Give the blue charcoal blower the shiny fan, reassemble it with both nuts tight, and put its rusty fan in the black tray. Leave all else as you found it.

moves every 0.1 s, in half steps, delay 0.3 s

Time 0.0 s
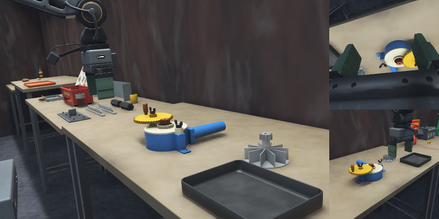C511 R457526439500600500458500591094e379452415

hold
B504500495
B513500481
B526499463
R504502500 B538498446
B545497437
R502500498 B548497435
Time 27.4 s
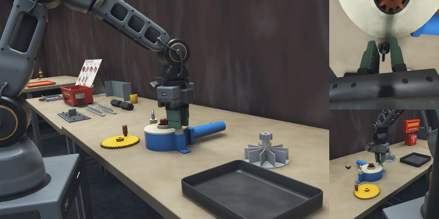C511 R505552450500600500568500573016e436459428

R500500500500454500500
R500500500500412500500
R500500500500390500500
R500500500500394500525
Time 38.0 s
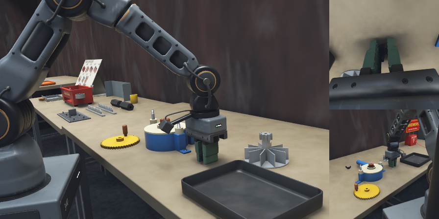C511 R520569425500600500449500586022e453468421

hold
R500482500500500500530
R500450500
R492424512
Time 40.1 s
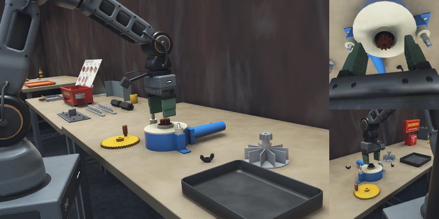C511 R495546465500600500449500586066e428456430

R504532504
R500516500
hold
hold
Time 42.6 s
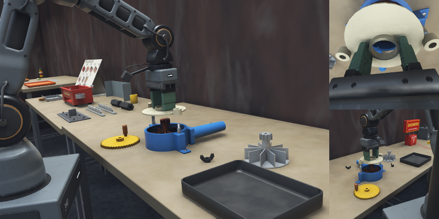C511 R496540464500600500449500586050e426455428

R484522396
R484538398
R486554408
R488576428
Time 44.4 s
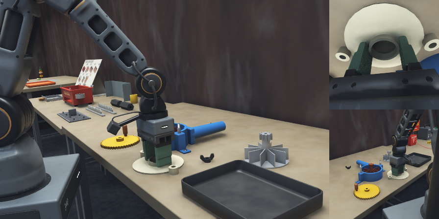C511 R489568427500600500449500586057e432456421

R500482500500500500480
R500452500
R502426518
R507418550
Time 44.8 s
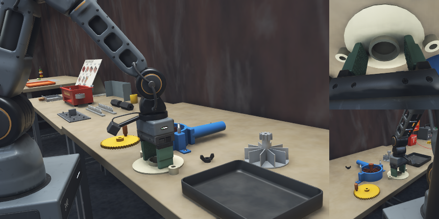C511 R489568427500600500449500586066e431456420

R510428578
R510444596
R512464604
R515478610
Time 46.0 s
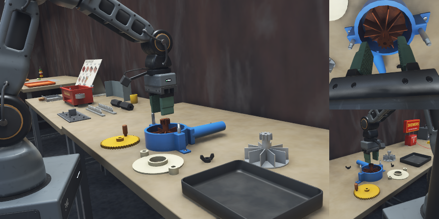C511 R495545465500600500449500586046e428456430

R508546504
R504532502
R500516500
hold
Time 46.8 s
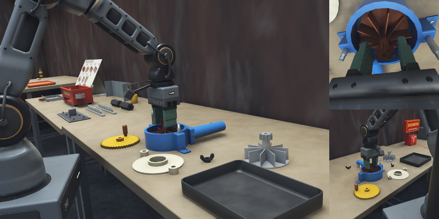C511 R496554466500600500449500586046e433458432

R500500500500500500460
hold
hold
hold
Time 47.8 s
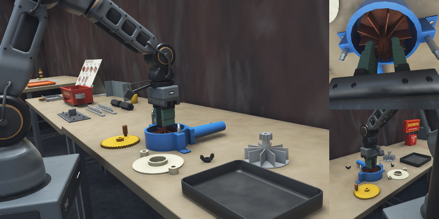C511 R496552466500600500449500586028e431457432

R502436494
R511454470
R523472441
R532488417
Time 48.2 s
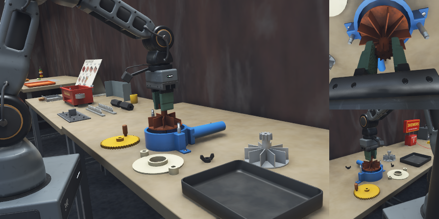C511 R496539466500600500449500586028e426455429

R538494403
R540500397
R542500395
R540500397
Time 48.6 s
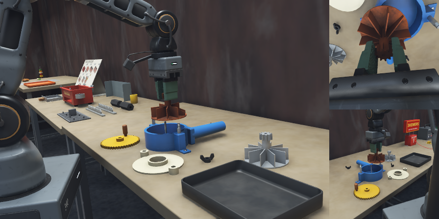C511 R501534452500600501449499586028e426455424

R540500397
R540500397
R542500395
R542502395
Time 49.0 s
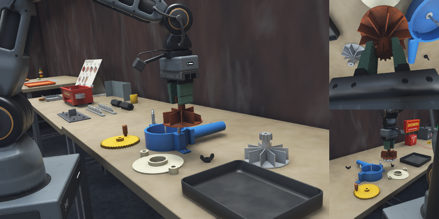C511 R509534430500600501449499586028e430456420

R540506395
R540510395
R540516397
R540526401
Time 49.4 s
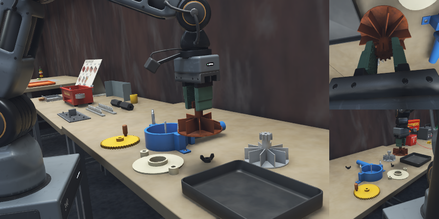C511 R517534408500600501449499586028e438459414

R536536411
R527544435
R515544464
R508528486
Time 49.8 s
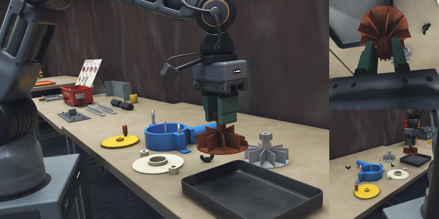C511 R525538386500600501449499586028e448465406

R502510498
hold
hold
hold
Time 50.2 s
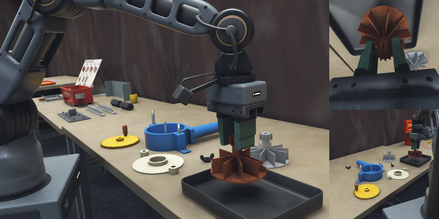C511 R528546379500600500449500586028e451468403

hold
R500520500
R500540500
R500546500
R500536500
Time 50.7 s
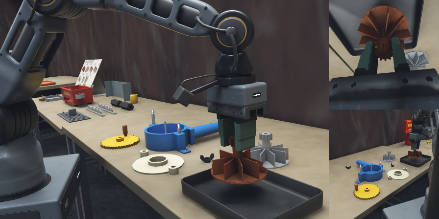C511 R528546379500600500449500586028e452468403

R500528500
R500518500
R500508500
hold
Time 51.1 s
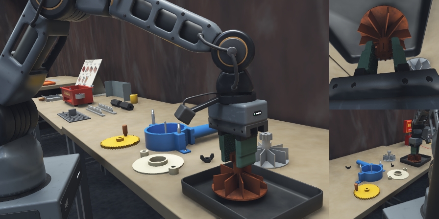C511 R528555379500600500449500586028e454471403

hold
R500504500500500500518
hold
hold
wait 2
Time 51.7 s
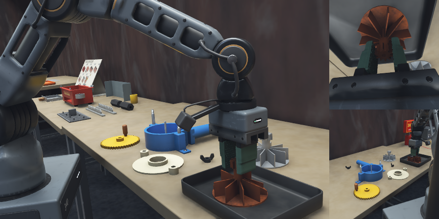C511 R528556379500600500449500586028e455471402

hold
hold
hold
R498488500
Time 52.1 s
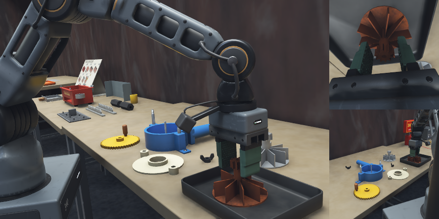C511 R528557379500600500449500586046e455471402

R498466500500502500500
R508458512500508500500
R523464537500516500500
R536480565500522500500
R544490581500526500500
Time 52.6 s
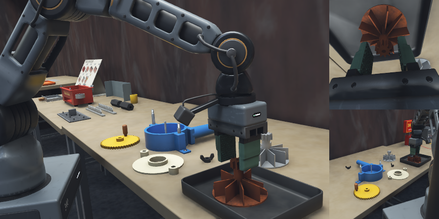C511 R528551380500600500452500587046e453470403

R548496587500528500500
R550498589500530500500
R548500589500530500500
R548500587500530500500
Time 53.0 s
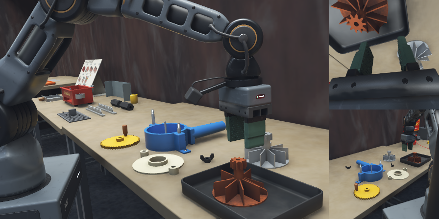C511 R537548396500600500468500595046e458472409

R544500575500526500500
R533500559500520498500
R521502538502514498500
R508500518
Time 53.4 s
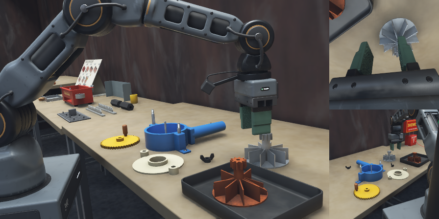C511 R548548414499600500489500599046e465480416

hold
hold
hold
R514522498
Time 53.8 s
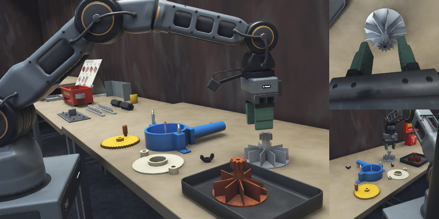C511 R550548419500600500495500600046e467482419

R524542499500498500500
R520548502
R508534502
R502518500
hold
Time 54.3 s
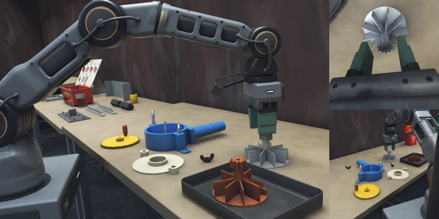C511 R553554419500600500494500600046e471487418

hold
R498498500500500500460
R500500500500500500460
R500500500500500500460
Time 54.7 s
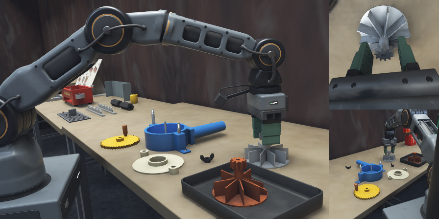C511 R554557419500600500494500600046e471488419

hold
R500500500500500500460
R500500500500500500466
hold
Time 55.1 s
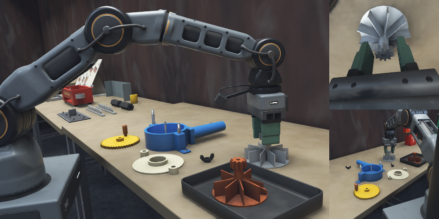C511 R554557419500600500494500600034e471488419

hold
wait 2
R494470504500494500500
R484440512500490500500
R463422529500486500500
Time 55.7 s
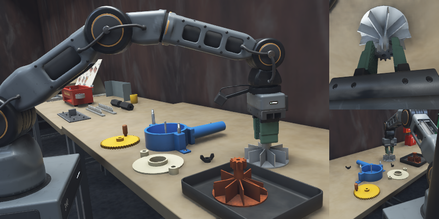C511 R554557419500600500494500600028e471488419

R443428545500484500500
R427440558500482500500
R419454564500482500500
R416468566500482502500
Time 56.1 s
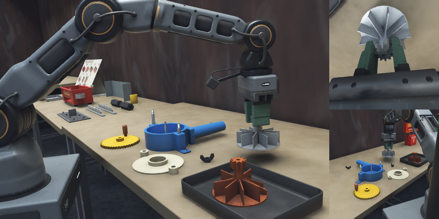C511 R547544424500600500485500599028e463478421

R412476566500482502500
R412482568500482502500
R412486570500482500500
R412492572500482500500
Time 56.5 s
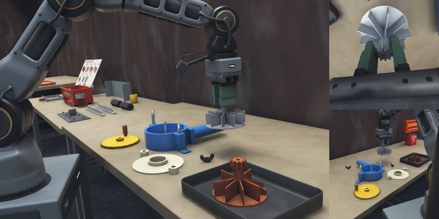C511 R529536438500600500472500596028e448465425

R410494570500482502500
R412498570500482502500
R416504566500484500500
R435514552500486500500
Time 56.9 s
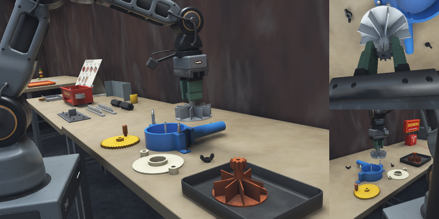C511 R511534454500600500459500591028e434458428

R457522535502490502500
R480518518502494502500
hold
R498500500
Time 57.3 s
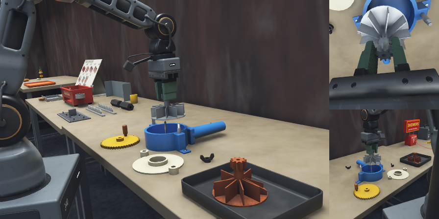C511 R497537465500600500450500587028e426455429

hold
R500500500
R500502502
R500506502
R500510500
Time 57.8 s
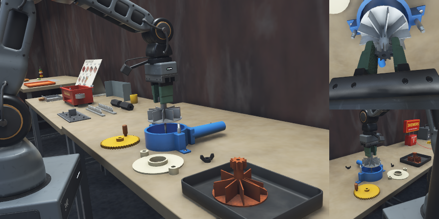C511 R496538466500600500449500586028e426455429

R500516498
R500522500
R500526500
R500532500
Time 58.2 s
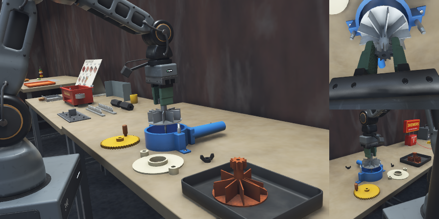C511 R496540466500600500449500586028e427456429

R500538500
R500542500
R500540500
R500534500
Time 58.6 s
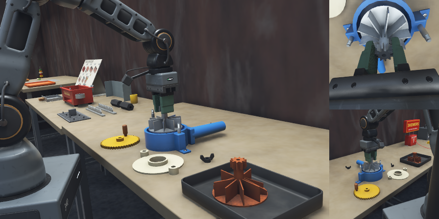C511 R496547466500600500449500586028e430457431

R500524500
R500512500
R500504500
hold
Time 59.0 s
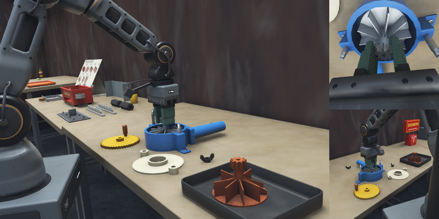C511 R496554466500600500449500586028e433458432

hold
R500504500500500500518
hold
hold
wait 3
